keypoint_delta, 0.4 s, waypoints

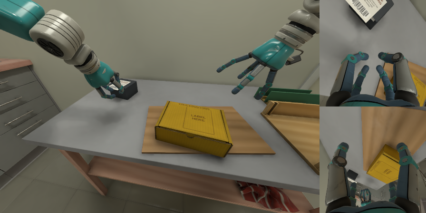R 261 140 332, -34 91 25, -59 0 -80, 126, tips 0 -73 123, 73 0 123, 0 73 123, -73 0 123. L -174 192 378, 17 85 50, 32 -53 79, 34, tips 0 26 123, 22 0 124, 0 -22 124, -21 0 123. Base. Head 17 35. Camera 321, 0 58 81, 100 0 0

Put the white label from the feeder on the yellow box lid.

R499500501501500498500499499t500499500i500500500m500500500r500500500 L428557524525439532515426601t500488496i485500494m500515494r514500494
